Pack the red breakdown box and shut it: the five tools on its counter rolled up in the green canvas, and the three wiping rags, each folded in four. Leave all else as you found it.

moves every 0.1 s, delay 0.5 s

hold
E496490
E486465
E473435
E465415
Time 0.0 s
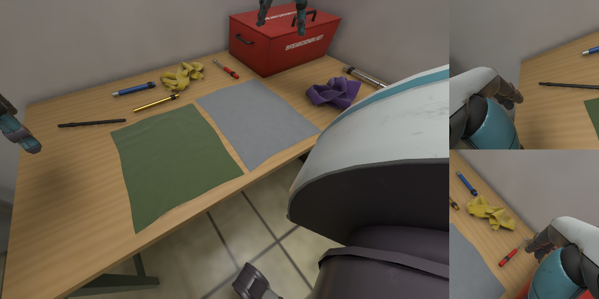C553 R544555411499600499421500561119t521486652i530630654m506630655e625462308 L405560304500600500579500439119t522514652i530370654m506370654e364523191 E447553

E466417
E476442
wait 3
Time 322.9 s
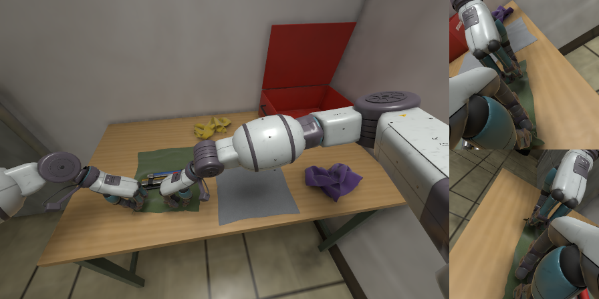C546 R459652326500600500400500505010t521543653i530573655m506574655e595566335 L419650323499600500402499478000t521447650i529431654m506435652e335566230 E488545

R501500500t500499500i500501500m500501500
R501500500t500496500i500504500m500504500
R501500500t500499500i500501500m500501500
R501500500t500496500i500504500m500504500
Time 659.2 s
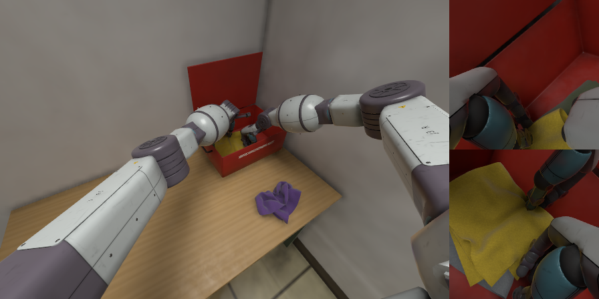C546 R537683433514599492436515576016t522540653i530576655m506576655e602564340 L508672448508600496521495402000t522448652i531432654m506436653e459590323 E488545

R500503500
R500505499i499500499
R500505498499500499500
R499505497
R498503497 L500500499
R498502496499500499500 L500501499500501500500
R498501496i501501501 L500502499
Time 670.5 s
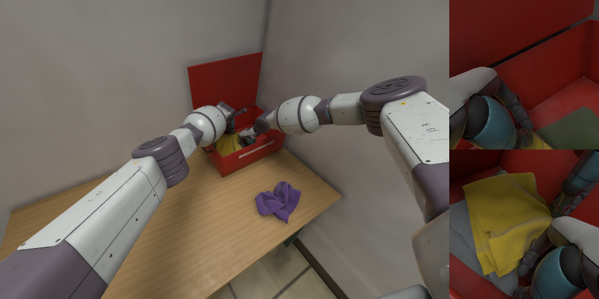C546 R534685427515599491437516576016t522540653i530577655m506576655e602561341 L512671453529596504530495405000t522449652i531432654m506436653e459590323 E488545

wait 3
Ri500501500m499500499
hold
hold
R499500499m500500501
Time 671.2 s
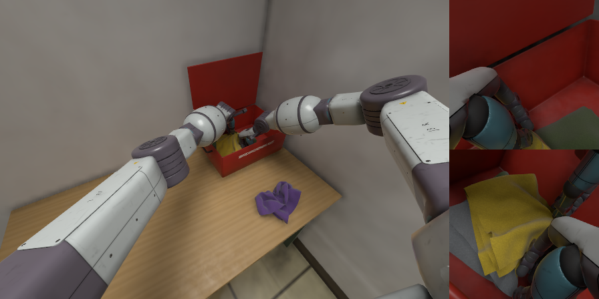C546 R533685427515599491437516576016t522540653i530577654m505576654e602561341 L512671453529596504530495405000t522449652i531432654m506436653e459590323 E488545

R499498499m501500501
R500496499i500500501
R501494500
R502492502i500499500
R503491503
R506490504
R507489504
R508488506
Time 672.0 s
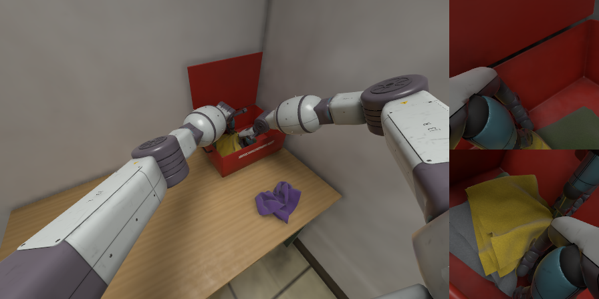C546 R533684426515598491437517576016t522540653i530577655m506576655e602560340 L513671453529596504530495405000t522449652i531432654m506436653e459590323 E488545

R508487507
R508486508e503493499
R508487507
R506489506
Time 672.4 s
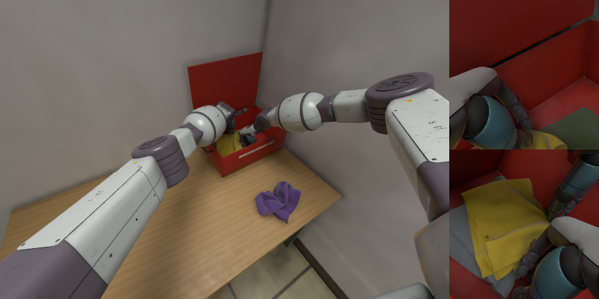C546 R534680428515598491437517576016t522540653i530576655m506576655e604559340 L512671453529596504530495405000t522449652i531432654m506436653e459590323 E488545

R505493504
hold
hold
hold
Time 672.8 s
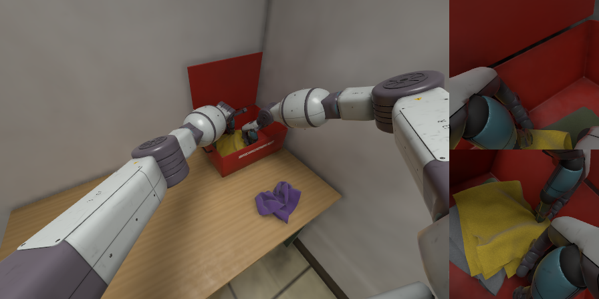C546 R538675430515598491437517576016t522540653i530576655m506576655e606557339 L512671453529596504530495405000t522449652i531432654m506436653e459590323 E488545

R500500500
hold
Lt503476490i498517493
L500500500500500501500t501485494i499511496m500501499
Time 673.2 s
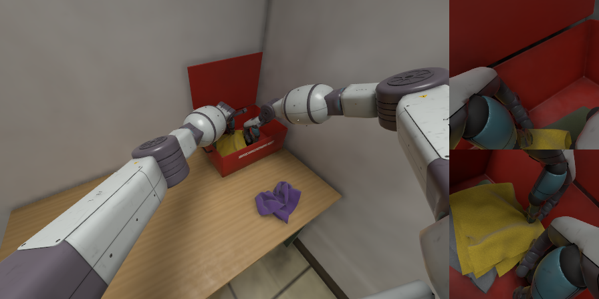C546 R540671432515598491437517576016t522540653i530576655m506576655e607556339 L512671453529596504530495405000t522449652i531432654m506436653e459590323 E488545

R500501500 L500500500499500502500t500498499i500503499m500496501
L501499500499500503500t500509501i500494500m500490502
R501498500 L502498499t500507501i500497500m500494502
R502492501499501500500 L501498498499500502500t500510501i500494500m500494501
R504485501 L500497497499500503500t500504500i500498500m500498500
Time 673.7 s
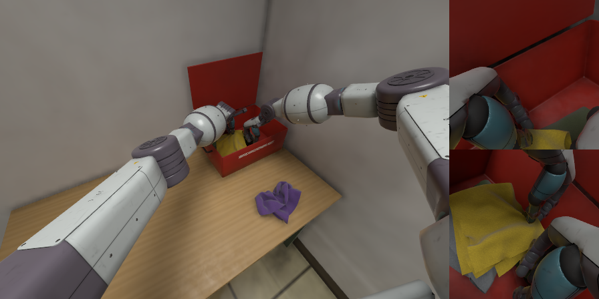C546 R540671432515598491437517576016t522540653i530576655m506576655e607556339 L512671453529596504530495405000t522449652i530432654m506436653e459590323 E488545

R503481501499502500500 L501494497499500503500t500505500i500495500m500495500
R504481501499502499500 L500493497t500502500i500498500m500497500
R504482501499502499500e503487499 L500490497499500502500t500504500i500495500m500495500
R504482502499502500500e503487499 L499487497499500503500t500505500i500495500m500495500
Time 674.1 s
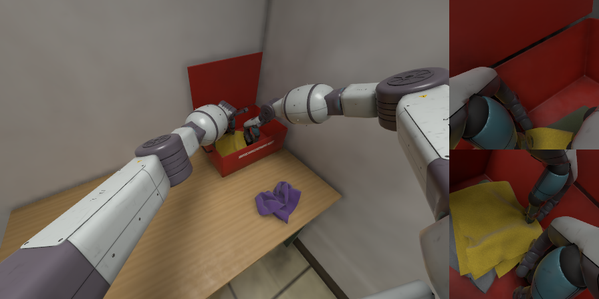C546 R540671432515598490437517576016t522540653i530576655m506576655e607556339 L513670453526596503530495405005t521454653i530428654m506428654e461589323 E488545

R504481502499502500500 L499482495499501503500
R505481501499502500500 L498479492499502502500
R504481501499502500500 L498475486497503503500e470491504
R504482501499503500500 L496471481496503503500e465485505
